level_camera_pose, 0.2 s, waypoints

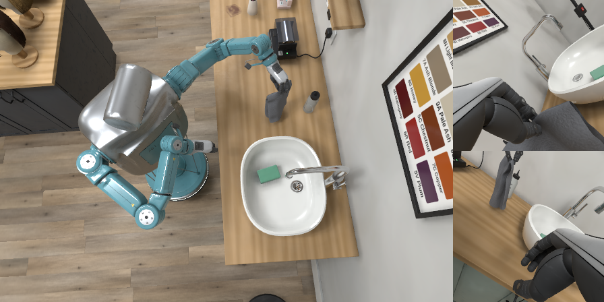R -137 1214 388, 2 99 13, 100 -2 -1, 25, tips 15 26 124, 21 66 125, 4 67 125. L 201 1147 632, 25 93 -27, -60 36 71, 1, tips 15 -34 125, 22 -49 125, 3 -51 126. Camera 2260, -4 95 30, 100 4 0
R466803347502599513600498499025t500500500i500500500m500500500 L550787408525593473440536571001t500500500i500500500m500500500

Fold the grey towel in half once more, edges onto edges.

R466803347503599514600497498025m499501500 L551787407509599491436513575000t506459479i496527485m502514492
